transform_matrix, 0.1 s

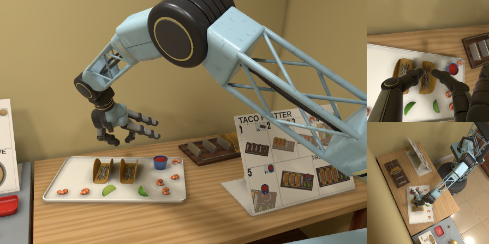R 829 426 986, 41 -29 -87, -17 -96 24, 17, tips 0 -21 176, 30 125 157, 0 19 178, -30 124 157. Camera -207 509 1461, 89 -26 -37, -27 -96 4
matrix: 0.896 -0.173 0.409 0.829 -0.054 -0.956 -0.288 0.426 0.441 0.236 -0.866 0.986; gripper: 0.017; thumb: 0.000 -0.021 0.176; index: 0.030 0.125 0.157; middle: 0.000 0.019 0.178; ring: -0.030 0.124 0.157

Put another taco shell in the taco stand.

matrix: 0.899 -0.211 0.383 0.818 -0.094 -0.949 -0.301 0.486 0.427 0.235 -0.873 0.980; thumb: 0.000 -0.022 0.176; middle: 0.000 0.018 0.178
